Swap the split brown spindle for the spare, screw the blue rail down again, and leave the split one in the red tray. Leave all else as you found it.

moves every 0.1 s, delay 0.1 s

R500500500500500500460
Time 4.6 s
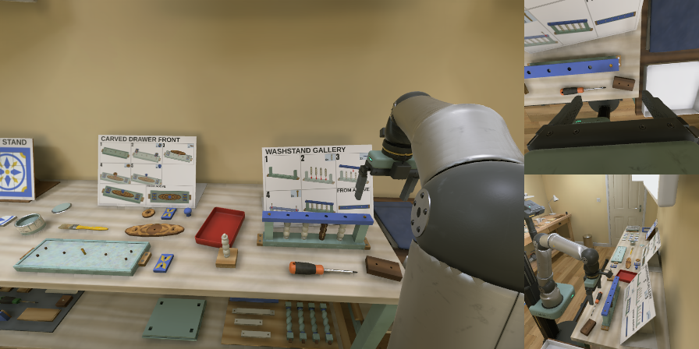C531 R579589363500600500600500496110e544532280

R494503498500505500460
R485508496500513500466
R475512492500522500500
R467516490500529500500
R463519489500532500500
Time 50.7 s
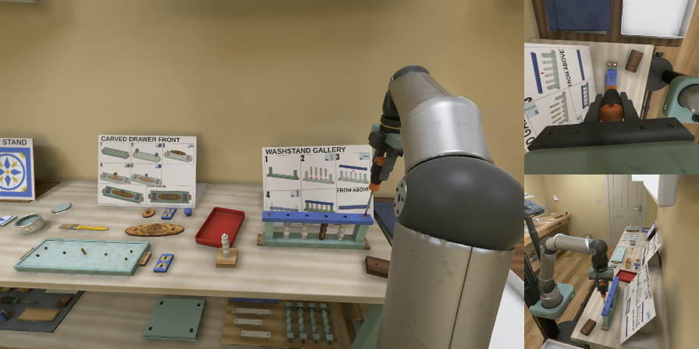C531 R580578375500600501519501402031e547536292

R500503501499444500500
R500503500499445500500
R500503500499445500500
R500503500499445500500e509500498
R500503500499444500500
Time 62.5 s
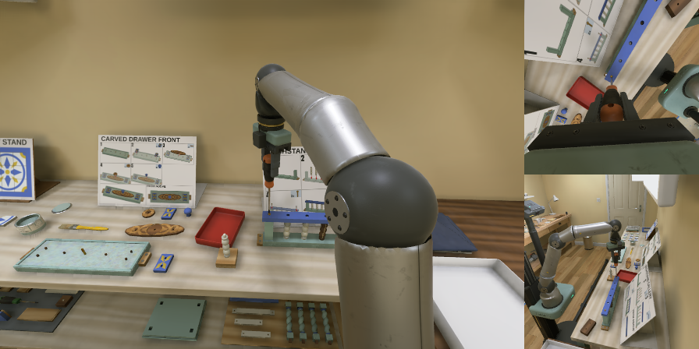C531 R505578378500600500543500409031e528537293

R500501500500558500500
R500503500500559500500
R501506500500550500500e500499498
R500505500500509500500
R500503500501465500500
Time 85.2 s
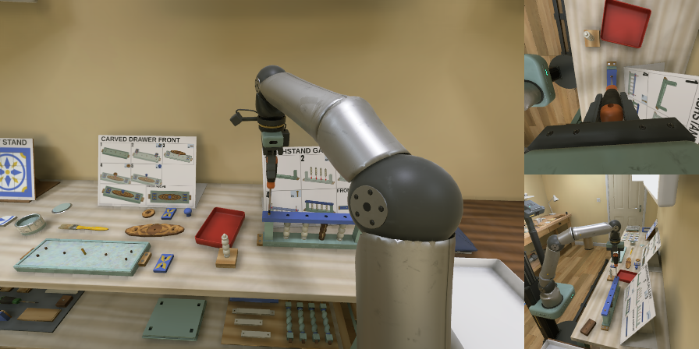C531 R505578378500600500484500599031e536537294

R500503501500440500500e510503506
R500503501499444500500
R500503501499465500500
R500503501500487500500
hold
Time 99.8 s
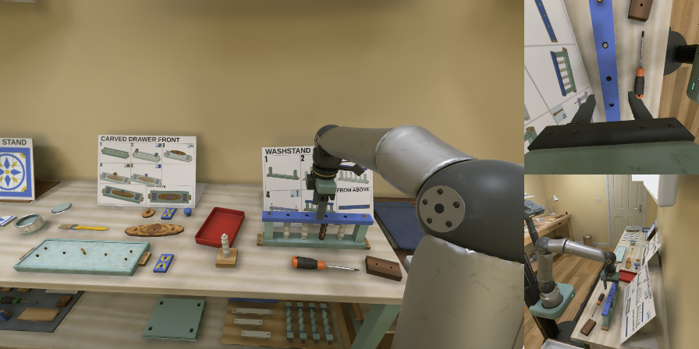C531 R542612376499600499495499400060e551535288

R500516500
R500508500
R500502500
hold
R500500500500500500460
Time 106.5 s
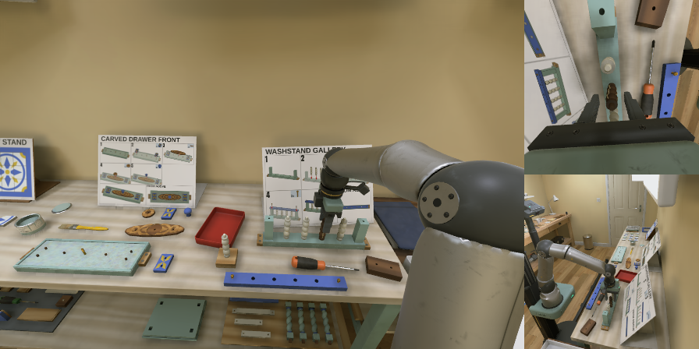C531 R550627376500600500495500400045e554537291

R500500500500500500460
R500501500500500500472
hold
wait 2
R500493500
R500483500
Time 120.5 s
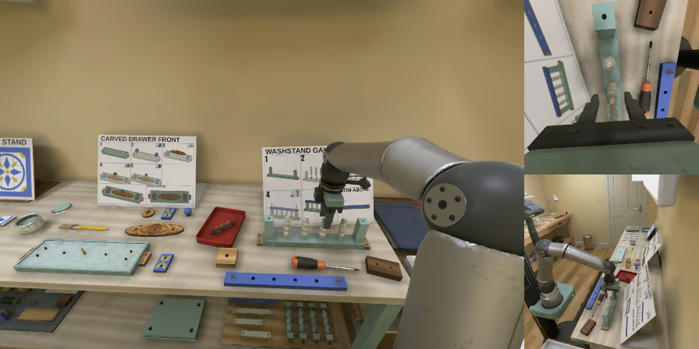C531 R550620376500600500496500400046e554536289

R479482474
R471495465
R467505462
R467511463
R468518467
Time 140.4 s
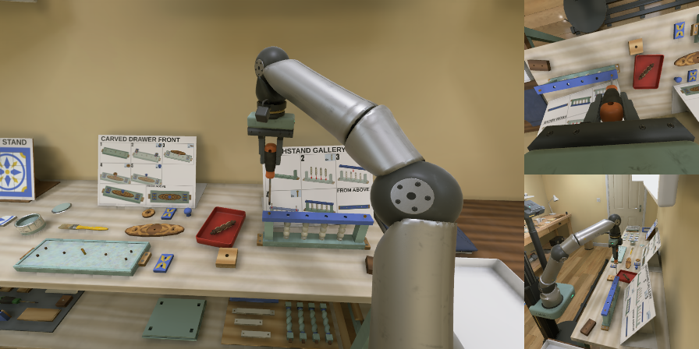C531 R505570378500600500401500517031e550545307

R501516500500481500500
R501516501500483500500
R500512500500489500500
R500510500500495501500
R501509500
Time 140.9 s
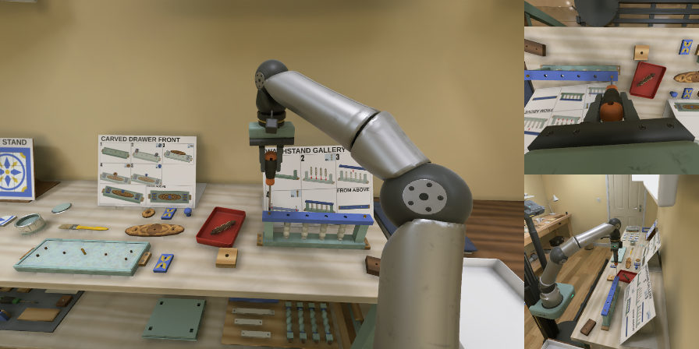C531 R505576378500600500400500493031e554546307

R500505499500500500500
hold
hold
hold
R500503501500524500500
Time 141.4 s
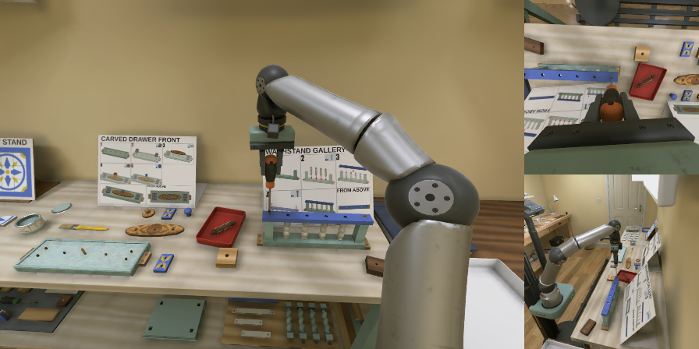C531 R505578378500600500400500492031e555546307

R499503501500549500500
R498503501500558500500
R499503501500558500500
R499503501500558500500e490494493
R499503501500559500500
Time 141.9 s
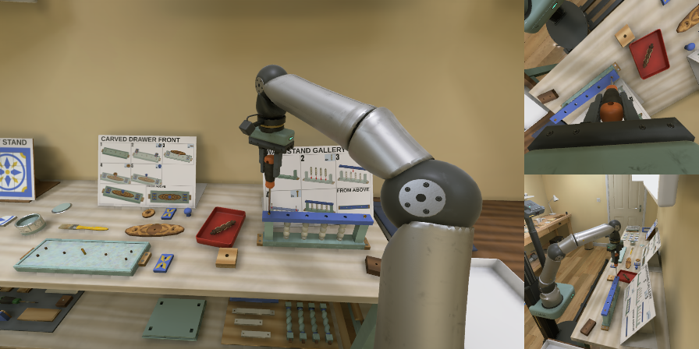C531 R505578378499600500425499566031e550543303

R499503501499559500500
R499503501499559500500
R499503501499559500500
R499503501500558500500
R500503501499558500500e493498497
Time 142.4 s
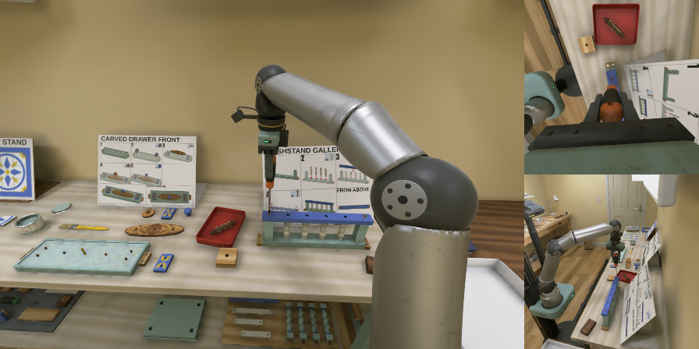C531 R505578378500600500527500596031e544540299

R500503501499559500500
R500503501499559500500
R500503500500558500500
R500503501500558500500
R500503501499558500500
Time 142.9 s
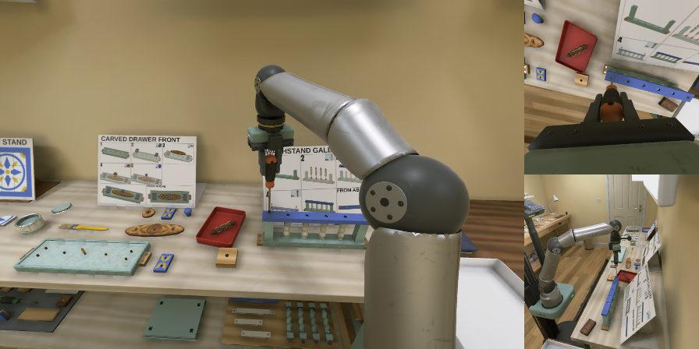C531 R505578378500600500598500520031e540538297

R500503501499559500500
R501503500500559500500e497498496
R500503499500559500500
R500503500500559501500
R500503499500558500500
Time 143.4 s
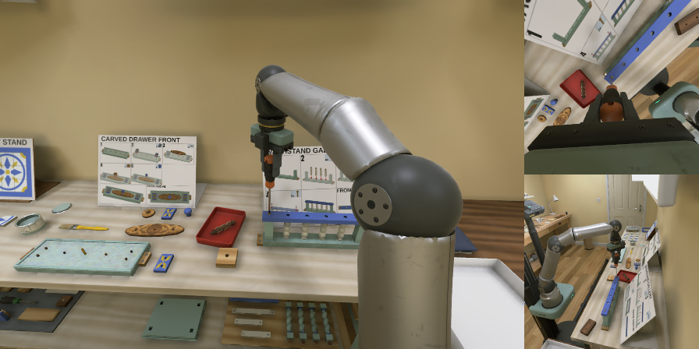C531 R505578379500600500561500421031e536538296

R500503499500558500500
R500503499500559500500
R499503500500555500500
R499503500500534500500
R500503500500512500500
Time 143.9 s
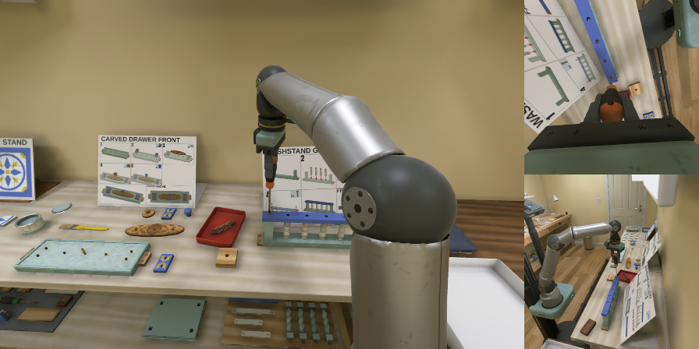C531 R505578378500600500459500409031e533537294

hold
hold
R499499501
R499496501500496500500
R500495500500475500500
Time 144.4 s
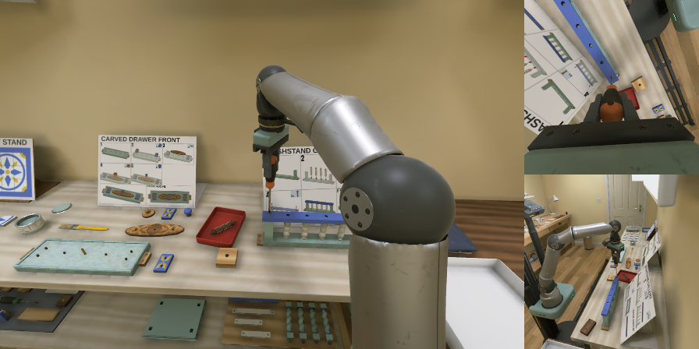C531 R505578378500600500449500414031e533537293

R500497500500453500500
R500499501500444500500e509502504
R500500501500442500500
R501499501500442500500
R499499501500442500500
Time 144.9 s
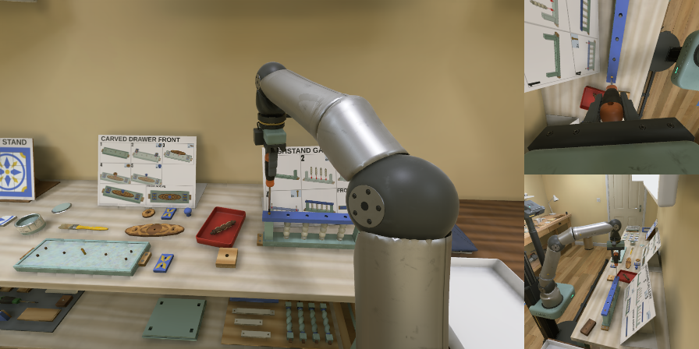C531 R505577378500600500529500404031e535537295

R499500500500442500500
R499500500499442500500
R499500500500442500500
R499500500500441500500
R499500499500441500500e509503505
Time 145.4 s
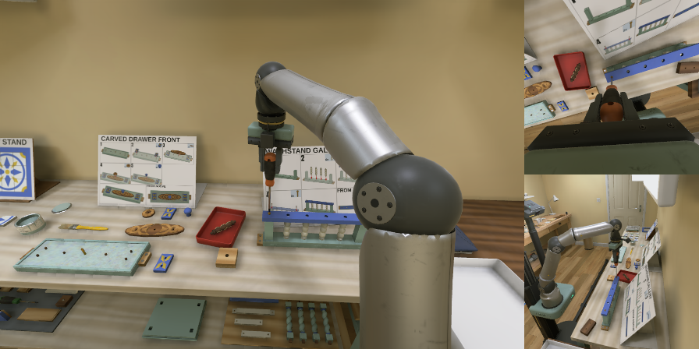C531 R505577379500600500599500484031e538538297

R500500500500442500500
R500500500500442500500
R499500499500441500500
R499500500500442500500
R500499499500442500500e511504506
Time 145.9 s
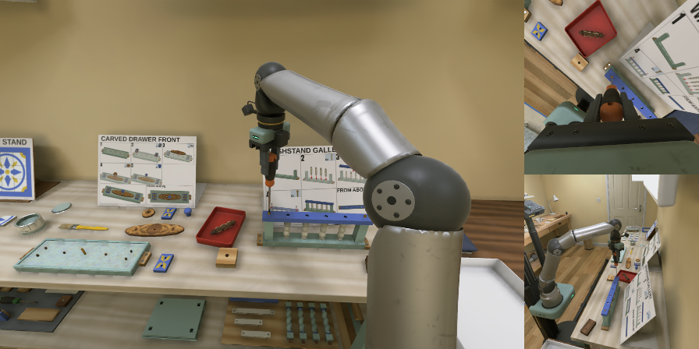C531 R505577378500600500557500582031e543540299

R500500499500442500500
R501501499500442500500
R500500499500441500500
R500500499500441500500
R501503500500442500500e513507508
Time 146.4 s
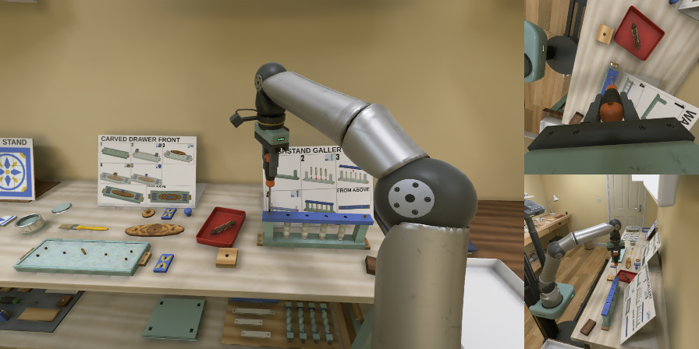C531 R505577378500600500451500587031e548542302

R501506499500450500500
R500506500500491500500
R499504500500536500500
R499503501500556500500
R499503501500559500500
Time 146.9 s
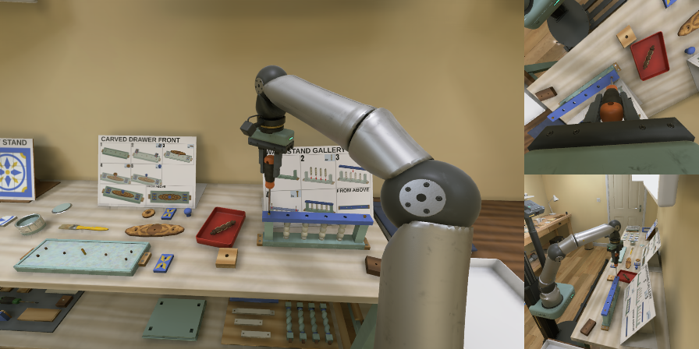C531 R505578378500600500422500563031e551543303

R499503501500560500500e491496495
R499503501500560500500
R500503502499560500500
R500503502499559500500
R500503501500559500500
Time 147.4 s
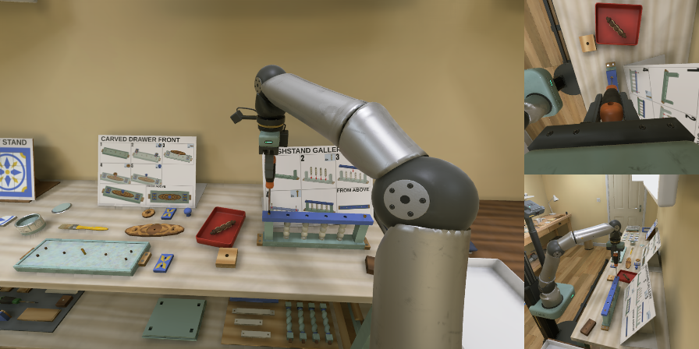C531 R505578378500600500522500597031e545540300

R500503501500560500500
R500503501500560500500
R500503501500560500500
R501503501500560500500
R501503501499560500500e496499498
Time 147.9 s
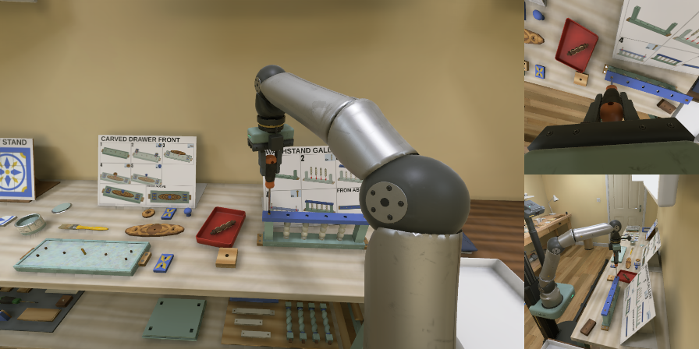C531 R505578378500600500597500523031e540538297

R501503500500560500500
R501503500500560500500
R500503500500560500500
R500503500499560500500
R500503499500560500500
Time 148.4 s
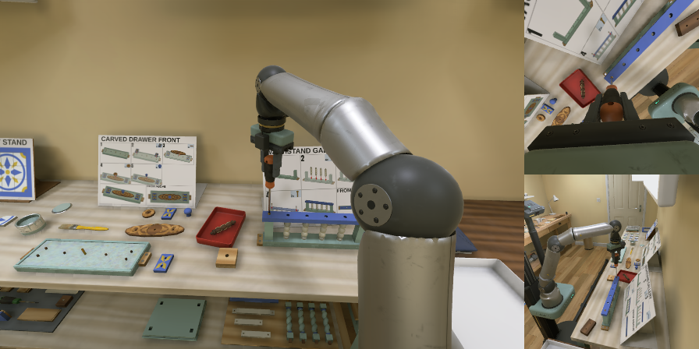C531 R505578378500600500562500422031e536537295

R500503499500560500500
R500503499500560500500
R500503500500556500500
R500503500500535500500
hold
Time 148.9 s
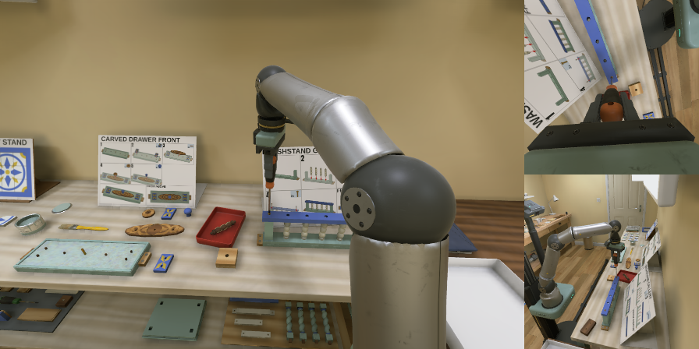C531 R505578378500600500459500409031e533537293

hold
hold
R500499500
R500496500500497500500
R500495500500476500500e505502503
R500497501500454500500e508502505
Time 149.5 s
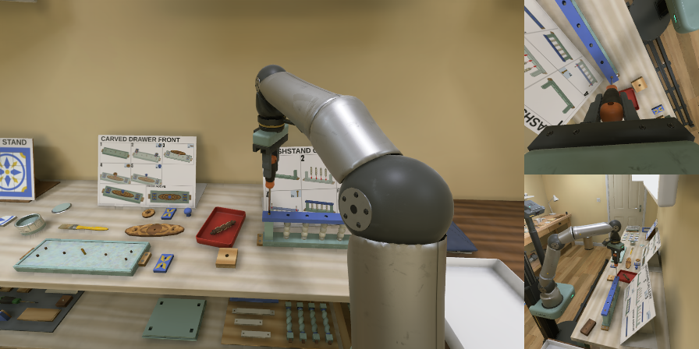C531 R505578378500600500452500412031e532537293

R501499502500444500500
R500499501500442500500
R499500500500442500500
R499500501499442500500
R500500501499442500500
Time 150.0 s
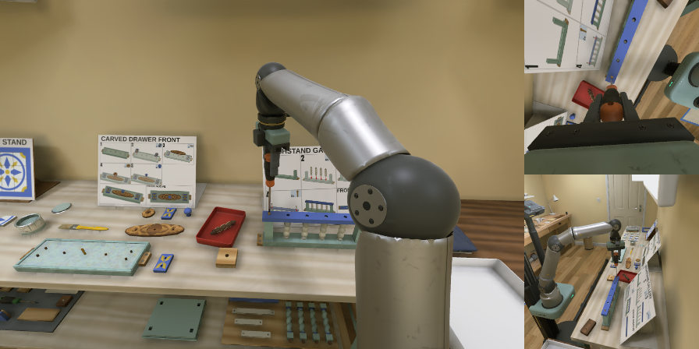C531 R505577378500600500549500413031e536537295

R499500500500441500500
R499500499500441500500
R499500500500442500500e509503505
R500500501500442500500
R500499500500442500500
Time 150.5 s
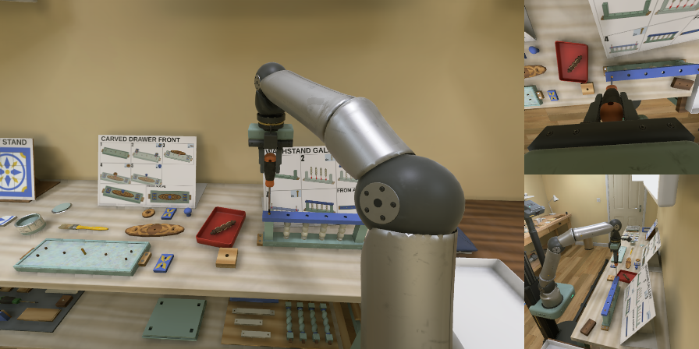C531 R505577378500600500600500506031e539538297

R499499499500441500500
R499500499500441500500
R499500499500442500500
R500500499500442500500e511504506
R500500499500442500500
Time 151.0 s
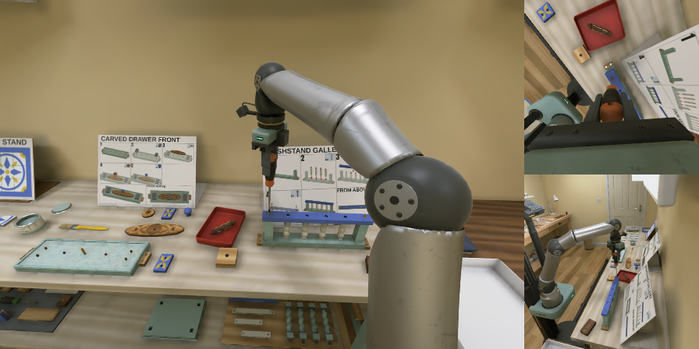C531 R504577378500600500538500593031e543540299

R501500500500442500500
R500500499500441500500
R500501499500441500500
R500504499500442500500e513507508
R500506500500450500500
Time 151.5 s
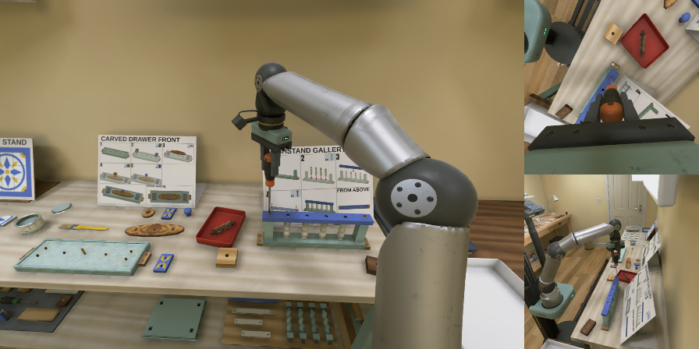C531 R505577378500600500433500574031e549542303

R501505500500491500500
R499503500500536500500
R499503501500556500500
R499503502500559500500
R499503501500560500500
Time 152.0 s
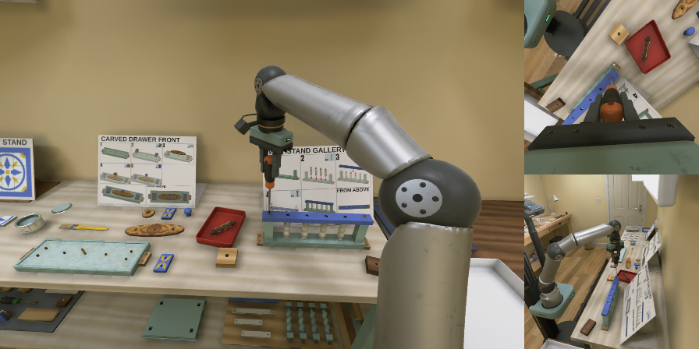C531 R505578378500600500438500578031e549542302

R500503501500560500500e492496495
R500503501500560500500
R500503502500560500500
R500503501500560500500
R501503501500560500500
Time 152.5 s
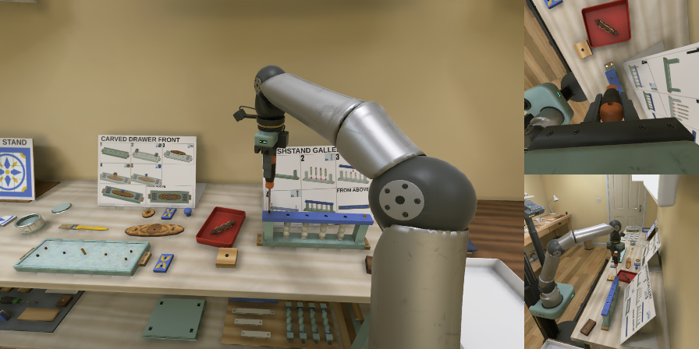C531 R505578378500600500543500590031e544540299

R501503501500560500500
R501503501499560500500
R501503501500560500500
R501503500500560500500e496498497
R501503500500560500500
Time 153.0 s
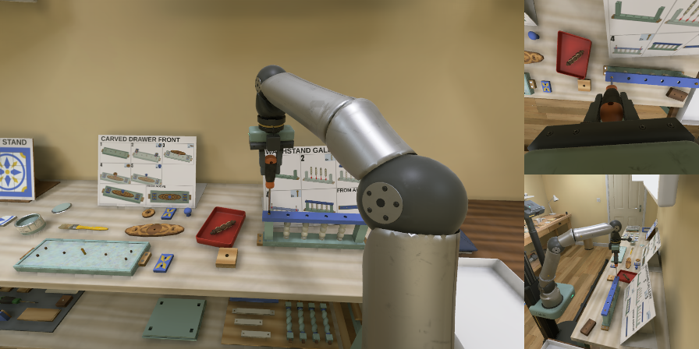C531 R505578378500600500600500500031e539538297

R501503500499560501500
R500503500500560500500
R500503500500560500500
R500503500500560500500
R500503500500560500500
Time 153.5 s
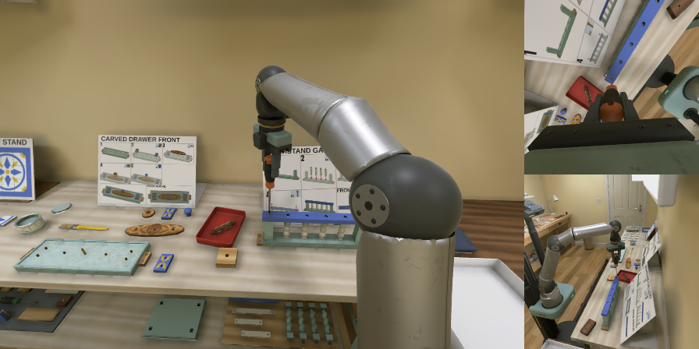C531 R505578378500600500544500410031e536537295

R500503499500560500500
R500503499500556500500
R500503500500535500500
R500503500500513500500
hold
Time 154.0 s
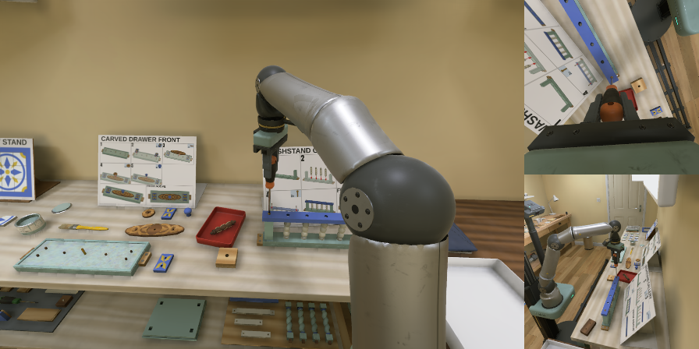C531 R505578378500600500451500413031e533536293

hold
R500499501
R500496501499497500500
R500495501500476500500
R500497501500453500500e508501503
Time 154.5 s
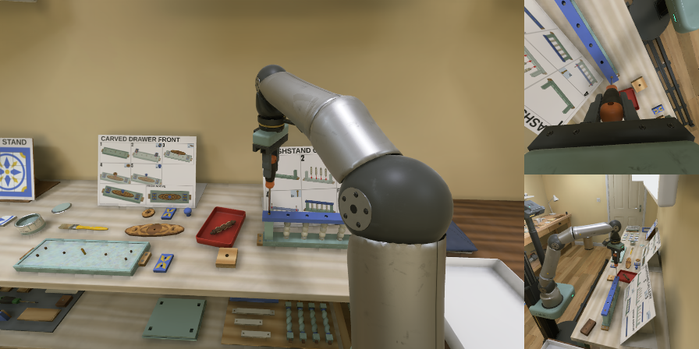C531 R505578378500600500452500413031e532537294

R500499501500444500500
R501500501500442501500
R499499500500442501500
R499499500500442500500
R499500501500441500500
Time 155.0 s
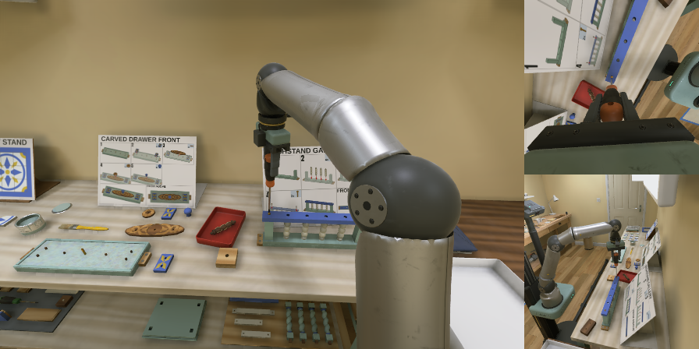C531 R505577378499600500549500413031e536537295

R500500500500442500500
R500500500500442500500
R499500500500441500500e509503505
R499500500500441500500
R500500500500442500500
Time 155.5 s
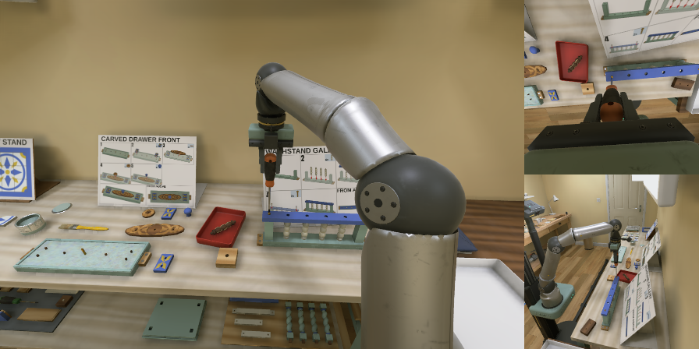C531 R505577378499600500600501507031e540538297

R499500499500442500500
R500500500500442500500
R500500499500442500500e510504505
R500500499501442500500
R500500499501441500500
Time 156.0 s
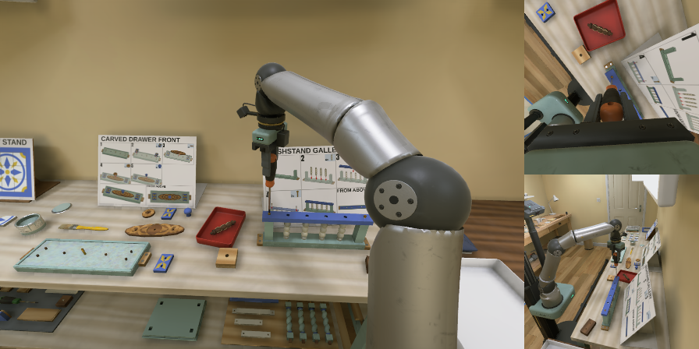C531 R505577378500600500538501593031e544540300

R500500499500441500500
R500500499500442500500
R500500499500442500500e512507509
R501503500500442500500
R501507501500450500500
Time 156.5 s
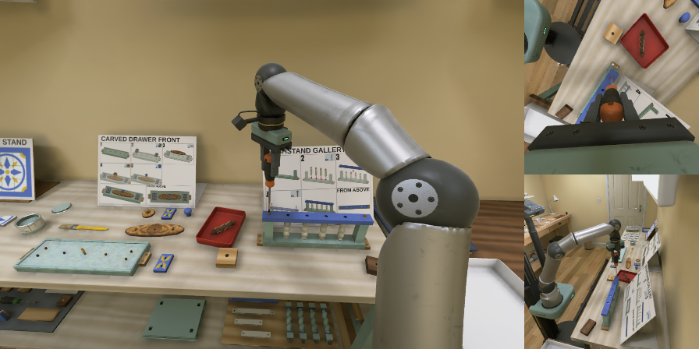C531 R505577378500600500433500574031e549542303

R500505499500491500500
R499504500500536500500
R499503501500555500500
R499503501499559500500
R499503501499560500500
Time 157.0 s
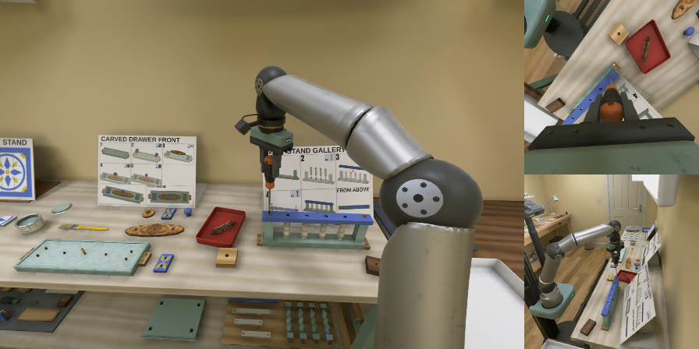C531 R505579378500600500437500578031e549542302

R499503501500560500500e492496495
R500503501500560500500
R500503501499560500500
R500503501499560500500
R500503501500560500500
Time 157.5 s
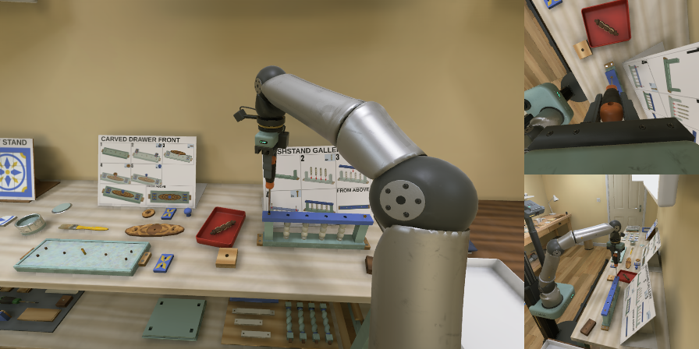C531 R505579378500600500543500590031e544540299

R500503501500560500500
R500503501500560500500
R501503501500560500500
R501503500500560501500e496499497
R501503500500560500500
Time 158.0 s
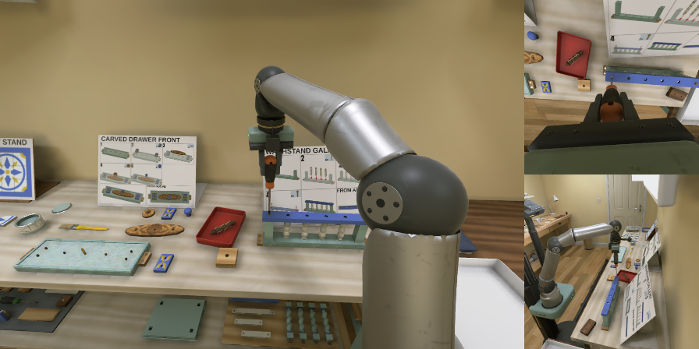C531 R505579378500600500600500500031e539538297

R501503500500560500500
R500503500500559500500
R500503500500560500500
R500503500500560500500
R500503500500560500500
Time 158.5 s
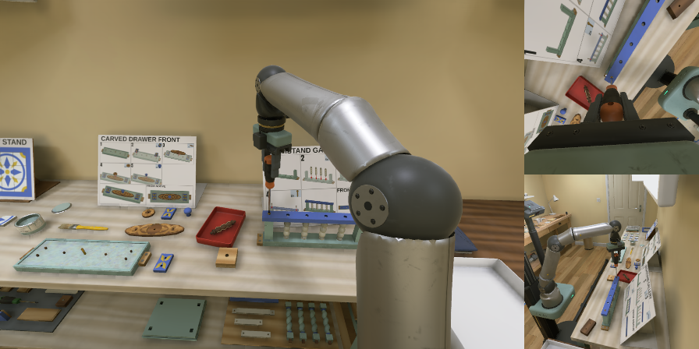C531 R505578378500600500533500406031e535537294

R500503500500560501500
R500503500500556500500
R500503500500535500500
R500503500500513500500
hold
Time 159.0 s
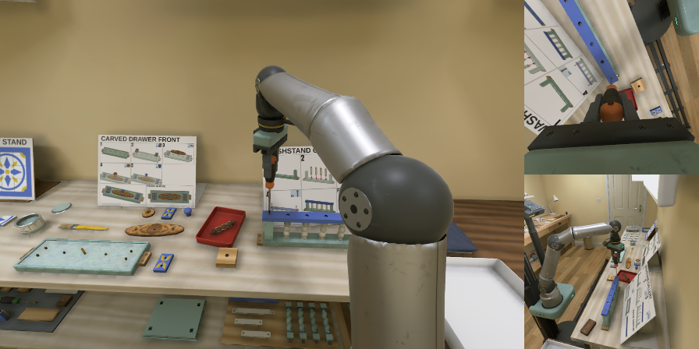C531 R505578378500600500451500413031e532537293

hold
R500499501
R500496501500497500500
R500495500500476500500
R500496500500454500500e508500503
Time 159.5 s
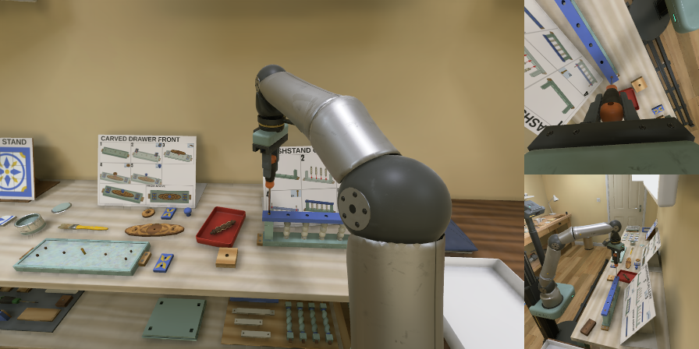C531 R505578378500600500452500413031e532537293

R500499501500444500500
R500500501500442501500
R499500500500441500500
R500500501500441500500
R500500500500442500500
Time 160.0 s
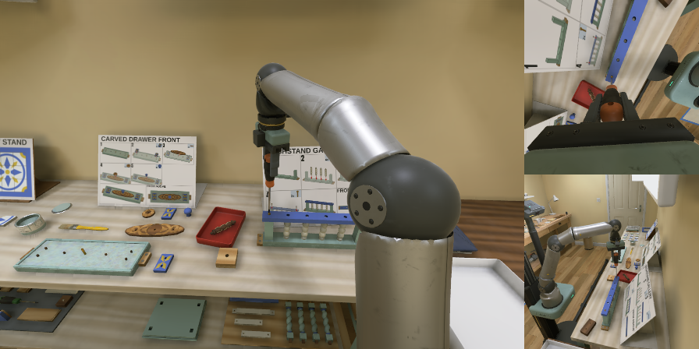C531 R505577378500600500549500413031e536537295

R500500500500442500500
R499500500500442500500
R500500501500442500500e509504506
R500500500500442500500
R500500500500441500500
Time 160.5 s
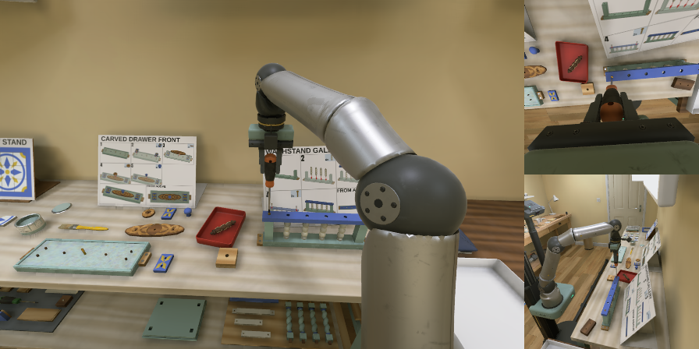C531 R505577378500600500600500506031e539538297

R499499499500441499500
R500499499500442499500
R500500500500442500500
R500500500500442500500e512504506
R500500499500441500500
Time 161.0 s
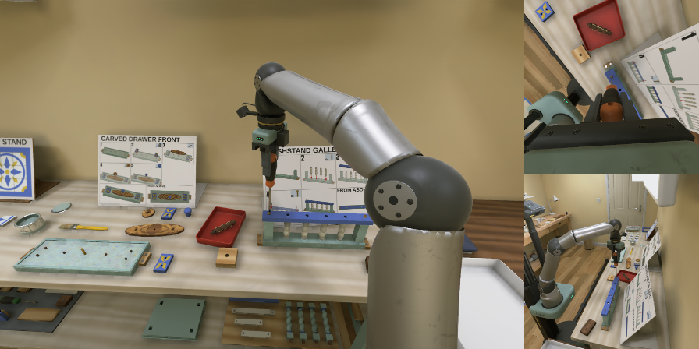C531 R505577378500600500538500593031e543540299

R500500499500441500500
R499500499500442500500
R500501500500442500500
R501504500500442500500
R501506500500450500500e513507508
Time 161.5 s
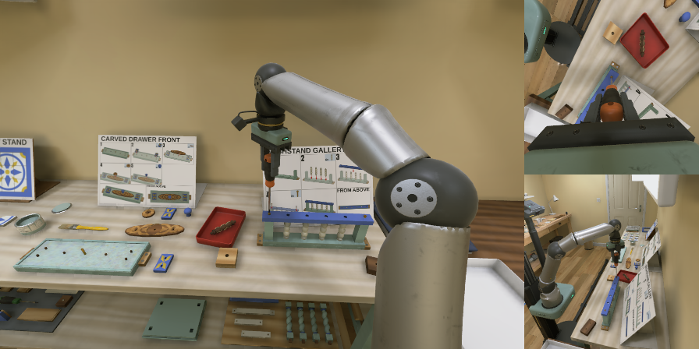C531 R505577378500600500433500574031e549542302

R500505500500491500500
R500503501500535500500
R499503500500555500500
R499503501500559500500
R499503501500560500500
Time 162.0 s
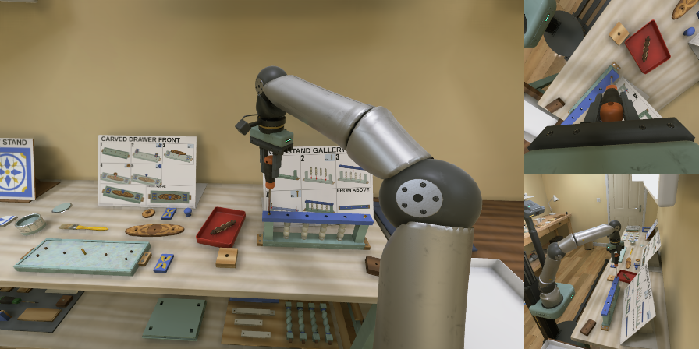C531 R505579378500600500437500578031e549542302

R500503501500560500500
R500503501499560500500e492497496
R500503501499560500500
R500503501500560500500
R500503501500560500500
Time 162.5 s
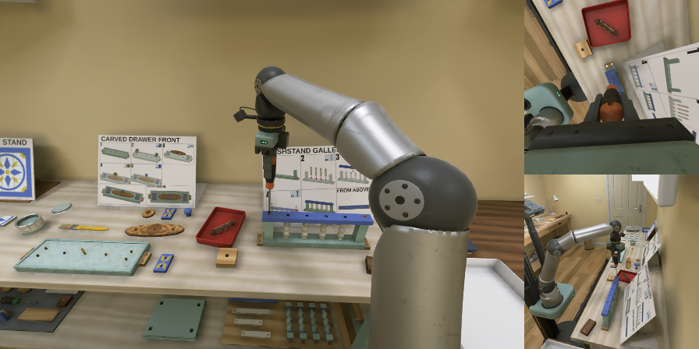C531 R505579378500600500543500590031e544540299

R500503501499560500500
R500503501499560500500
R500503500500560500500
R501503500500560500500e496499496
R501503500500560500500
